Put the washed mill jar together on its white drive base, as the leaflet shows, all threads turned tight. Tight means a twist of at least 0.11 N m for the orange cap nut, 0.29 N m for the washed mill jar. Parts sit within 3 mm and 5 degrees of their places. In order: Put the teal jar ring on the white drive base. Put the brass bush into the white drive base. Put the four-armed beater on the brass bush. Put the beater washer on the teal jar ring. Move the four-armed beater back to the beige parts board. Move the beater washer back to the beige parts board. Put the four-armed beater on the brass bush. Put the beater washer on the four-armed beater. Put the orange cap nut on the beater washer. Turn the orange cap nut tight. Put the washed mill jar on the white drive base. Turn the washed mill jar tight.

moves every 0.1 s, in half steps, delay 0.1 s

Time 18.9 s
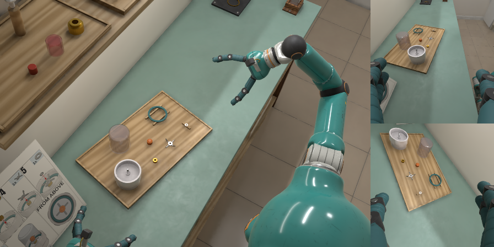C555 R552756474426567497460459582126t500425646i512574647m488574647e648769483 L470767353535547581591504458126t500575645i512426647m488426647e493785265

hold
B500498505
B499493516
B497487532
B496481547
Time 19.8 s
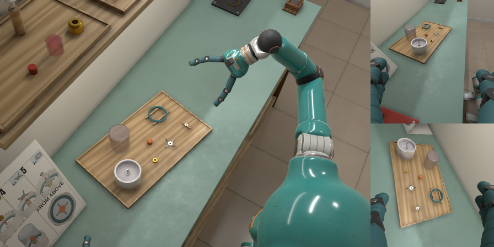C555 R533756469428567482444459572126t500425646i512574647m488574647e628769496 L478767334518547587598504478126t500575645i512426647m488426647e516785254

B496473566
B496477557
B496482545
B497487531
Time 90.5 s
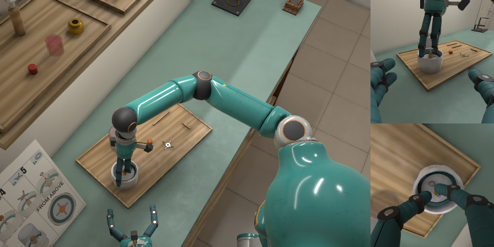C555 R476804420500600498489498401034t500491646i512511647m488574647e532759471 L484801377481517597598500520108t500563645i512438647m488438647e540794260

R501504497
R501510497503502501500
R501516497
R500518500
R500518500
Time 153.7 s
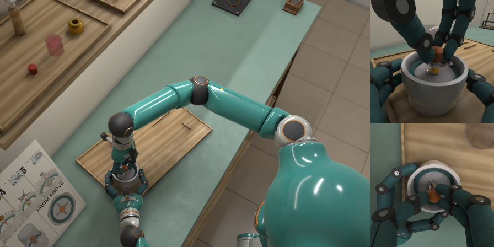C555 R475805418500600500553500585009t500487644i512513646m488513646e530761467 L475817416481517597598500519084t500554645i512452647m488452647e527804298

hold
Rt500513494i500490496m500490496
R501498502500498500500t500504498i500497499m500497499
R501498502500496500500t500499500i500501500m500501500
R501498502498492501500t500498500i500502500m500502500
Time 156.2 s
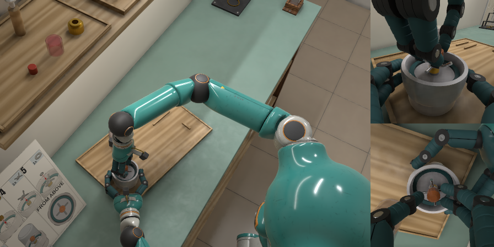C555 R475805419501600500474501403023t500479645i512520647m488520646e530759467 L475817416481517597598500519084t500554645i512452647m488452647e527804298

R498500501499388503500e500494500
R499500498499388503500
R499500498499388503500
R499500498498390501500
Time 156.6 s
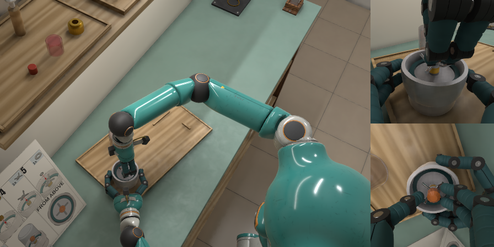C555 R475805419500600500554500416023t500479645i512520647m488520646e530759467 L475817416481517597598500519084t500554645i512452647m488452647e527804298

R499500498498396501500
R500500500498434501500e500494500
hold
hold
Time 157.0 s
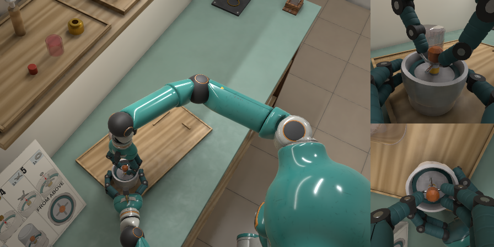C555 R475805418501600500595499469023t500479645i512520647m488520646e530759467 L475817416481517597598500519084t500554645i512452647m488452647e527804298

hold
R497502499t500503501i500495500m500497501
R497502499500504500500t500504501i500494500m500496501
R498502501500506500500t500504500i500494499m500496500
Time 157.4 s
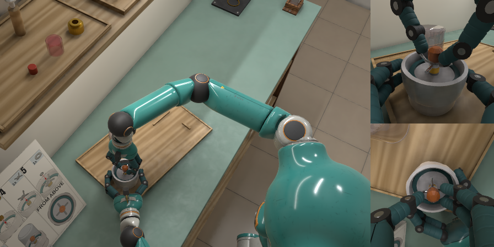C555 R474805418501600500595499470020t500481645i512518647m488519647e530759467 L475817416481517597598500519084t500554645i512452647m488452647e527804298

R500502500500506500500t500503500i500494500m500494500
R500502500500508500500t500501500i500499500m500494500
R500502500500518500500
R501502502502550499500t500507497i500495498m500496498
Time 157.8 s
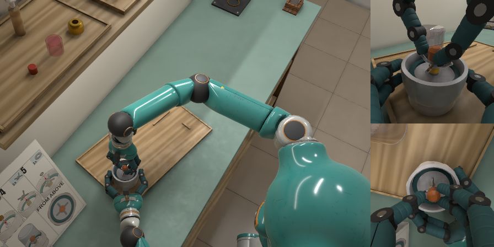C555 R474805418500600500593500464016t500481646i512515647m488514648e530759467 L475817416481517597598500519084t500554645i512452647m488452647e527804298

R501502502502584499500t500516493i500488495m500491495
R501502502502600499500t500524489i500482492m500484492
R500502500501602497500t500525487i500481491m500482491
R500502500501604497500t500521490m500482492e500496500
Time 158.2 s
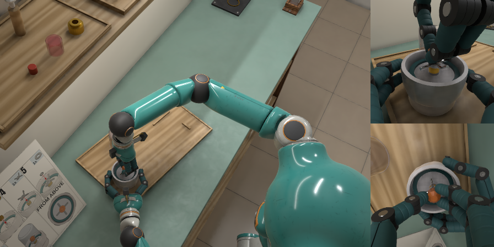C555 R475805419500600501556501417008t500487644i512512646m488513646e530759467 L475817416481517597598500519084t500554645i512452647m488452647e527804298

R502500499501604497500
R502500499501604497500
R502500499503604496500
R502500499504604498500
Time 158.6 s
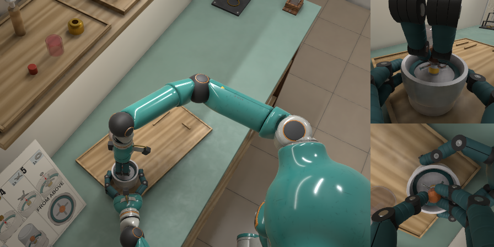C555 R475805419501600501474501403008t500487644i512512646m488513646e530760467 L475817416481517597598500519084t500554645i512452647m488452647e527804298

R502500499502604499500
R502500499502604499500e501496502
R500500500501604497500
R500500500501604497500
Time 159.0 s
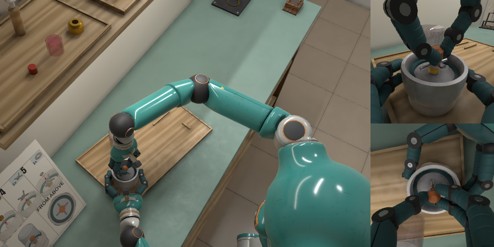C555 R475805418501600501420501440008t500487644i512512646m488513646e530760467 L475817416481517597598500519084t500554645i512452647m488452647e527804298

R499500498501604497500
R499500498504604498500
R499500498504602498500e499498498
R500500500501596497500
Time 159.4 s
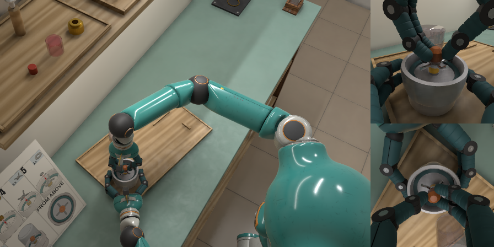C555 R475805418501600501401501512008t500486644i512511646m488513646e530760467 L475817416481517597598500519084t500554645i512452647m488452647e527804298

R500500500501588497500
R500500500502574499500
R500500500502560499500
R500500500500536500500
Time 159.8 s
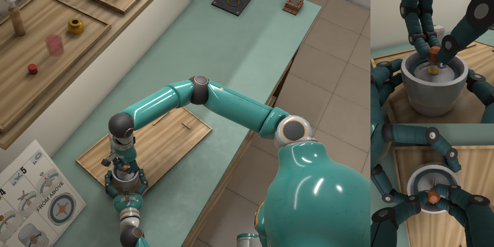C555 R475805418501600500425500566008t500486644i512511645m488513646e530761467 L475817416481517597598500519084t500554645i512452647m488452647e527804298

hold
Rt500521489i500484493
hold
R500500500499506498500
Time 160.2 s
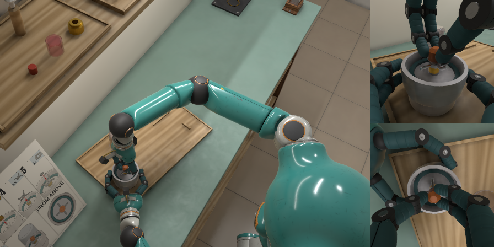C555 R475805418501600500432500573008t500486644i512511645m488513646e530761467 L475817416481517597598500519084t500554645i512452647m488452647e527804298

R498500501501538497500
R498500501502564499500e500494500
R500500500502550499500
Rt500522489i500487494
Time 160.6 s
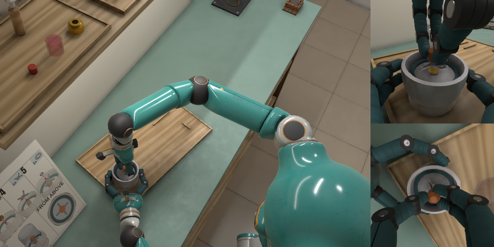C555 R475805418501600500456500590008t500486644i512510645m488513646e530760467 L475817416481517597598500519084t500554645i512452647m488452647e527804298

hold
hold
R501500502500496500500t500511495i500493497m500490496
R501498502500494500500t500499500i500499500m500499500
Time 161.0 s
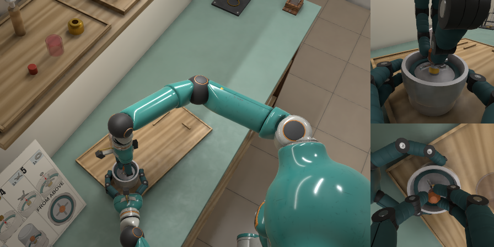C555 R475805418501600500459500591008t500486644i512509645m488513646e530760467 L475817416481517597598500519084t500554645i512453647m488452647e527804298

R500490500500500500500t500499500i500501500m500501500
R500480500500506500500t500498500i500503500m500502500
R501468502499506503500t500497500i500504500m500503500
R500464504498502505500t500492500i500510500m500508500
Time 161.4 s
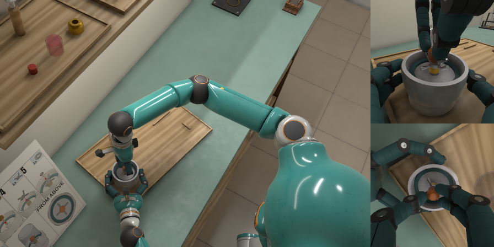C555 R475803418501600500459500591013t500484645i512512646m488515647e530759466 L475817416481517597598500519084t500554645i512453647m488452647e527804298

R498468514501500515500t500484501i500518501m500516500
R498474526504500525500t500477501i500525501m500522500
R495480534503500532500t500473501i500528501m500526500
R494486537503500532500t500476500i500526500m500525500
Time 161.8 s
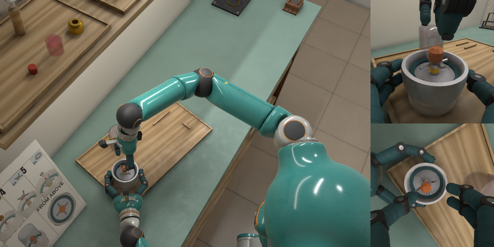C555 R474796422487599501460494591051t500465646i512532647m488533647e533756471 L475817416481517597598500519084t500554645i512453647m488452647e527804298

R494490541503500532500
R493490544504498529500
R492492547502498521500
R492496547501498511500
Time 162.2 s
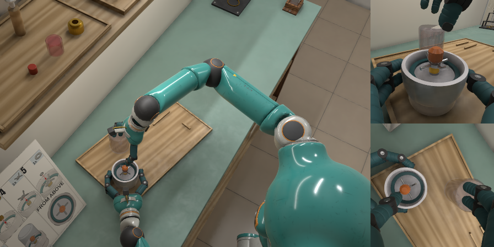C555 R472794430466594502462484591090t500446646i512553647m488553647e541756482 L475817416481517597598500519084t500554645i512453647m488452647e527804298

R489498548499498498500
R488498547499498485500
R487500545498500474500e486488487
R487502540498500470500
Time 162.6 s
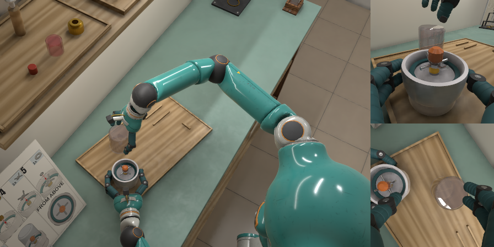C555 R470793441470595502460486590091t500445646i512554647m488554647e545755486 L475817416481517597598500519084t500554645i512453647m488452647e527804298

R489504539497498468500
R490506537498498470500
R491510531498500474500
R493512526499500480500
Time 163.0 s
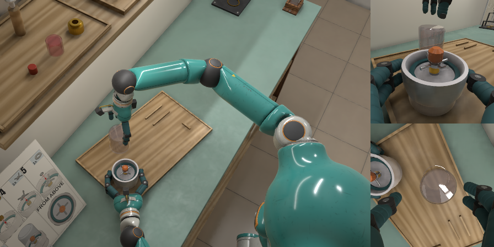C555 R468794449493600500457497590091t500445646i512554647m488554647e539754480 L475817416481517597598500519084t500554645i512453647m488452647e527804298

R497514515499500489500
R497516508
R499512503502500499500
hold
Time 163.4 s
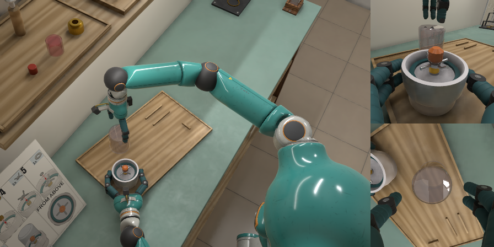C555 R467797452500600499457501590091t500445646i512554647m488554647e537755477 L475817416481517597598500519084t500554645i512453647m488452647e527804298

hold
hold
R496522502
R495544503
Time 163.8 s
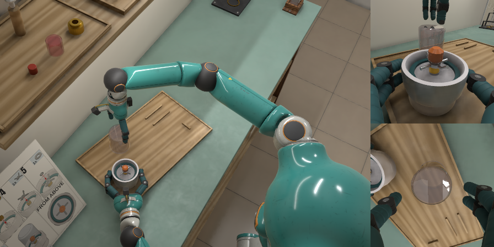C555 R467799452500600500457500590091t500445646i512554647m488554647e536756476 L475817416481517597598500519084t500554645i512453647m488452647e527804298

R496552502
R498544501501500502500
R500532500
R500520500
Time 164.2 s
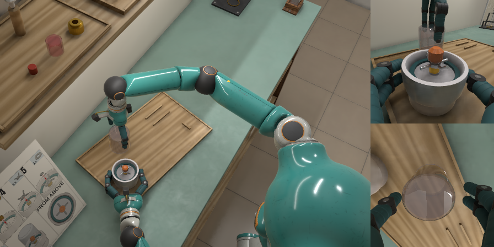C555 R466808452500600500457500590091t500445646i512554647m488554647e537760477 L475817416481517597598500519084t500554645i512453647m488452647e527804298

hold
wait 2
Rt500507500i500495500m500496500
R500500500
Ri500495500m500496500
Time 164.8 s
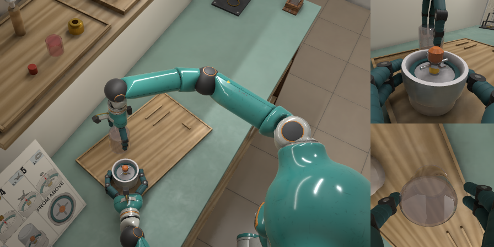C555 R466809452500600500457500590090t500446646i512553647m488553647e537761477 L475817416481517597598500519084t500554645i512453647m488452647e527804298

Rt500501500i500495500m500496500
Ri500495500m500496500
Rt500501500i500495500m500496500
Rt500502500i500495500m500496500
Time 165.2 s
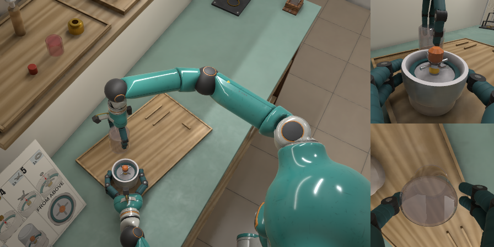C555 R466809452500600500457500590077t500451646i512544647m488547647e537761477 L475817416481517597598500519084t500554645i512453647m488452647e527804298

Rt500503500i500495500m500495500
Rt500504500i500495500m500495500
Ri500495500m500495500
Rt500504500i500495500m500495500
Rt500498500i500499500m500495500
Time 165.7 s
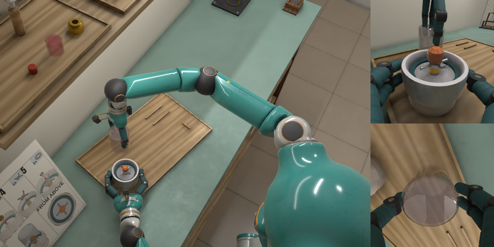C555 R466809452500600500457500590069t500454646i512540647m488541647e537761477 L475817416481517597598500519084t500554645i512453647m488452647e527804298

Rm500495500
Rm500495500
Rm500495500
Rt500504500i500497500m500498500
Rt500510499i500493499m500495499
Rt500515499i500490499m500491499
R500498500t500514499i500490499m500490498
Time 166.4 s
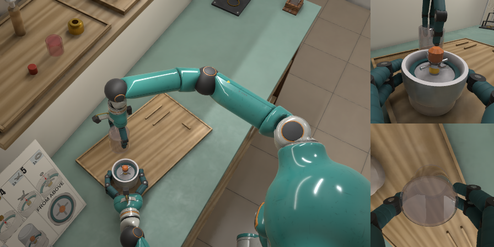C555 R466809452500600500457500590066t500454646i512537647m488536647e537761477 L475817416481517597598500519084t500554645i512453647m488452647e527804298

R500494500t500515499i500488499m500488498
R500488500m500487498
R500484500m500488498
R500486500i500489498
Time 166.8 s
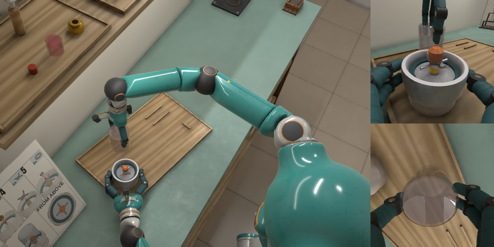C555 R467808452499600500457500590064t500455646i512537647m488536647e537760477 L475817416481517597598500519084t500554645i512453647m488452647e527804298

hold
R500498500
hold
hold
R501480497500470500500
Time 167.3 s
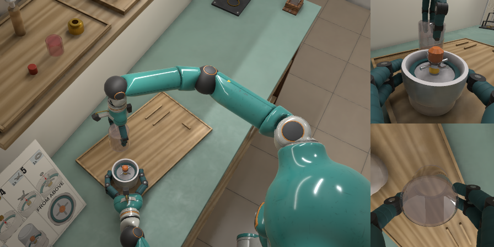C555 R467806452500600500457500590064t500455646i512537647m488536647e537760477 L475817416481517597598500519084t500554645i512453647m488452647e527804298

R500460496498440501500e501476497
R501454493498428501500e500472496
R504460491501426502500
R504468487501426502500
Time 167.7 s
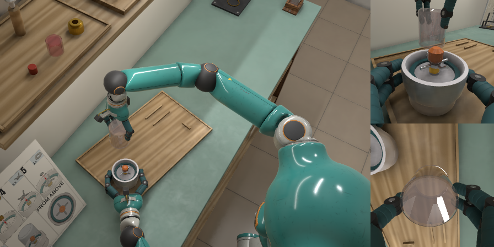C555 R467799451500600500424500565064t500455646i512537647m488536647e536756476 L475817416481517597598500519084t500554645i512453647m488452647e527804298

R503472487498426501500
R502476486498426501500
R503480485500426500500
R503484485501426502500
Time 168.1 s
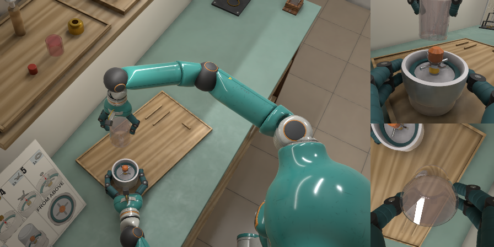C555 R468793448500600500401500516064t500455646i512537647m488536647e536753475 L475817416481517597598500519084t500554645i512453647m488452647e527804298

R503484485499424503500e495488496
R504484487498426501500e498486496
R504484487500426500500
R504488487501426502500
